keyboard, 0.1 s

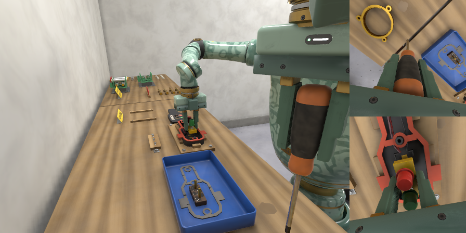R 46 308 703, 1 100 -1, 97 -1 23, 27. L 138 112 198, 1 100 0, -68 0 73, 29. Base. Camera 375, -2 35 93, 100 5 0

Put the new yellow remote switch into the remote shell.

R> x10 L> x29
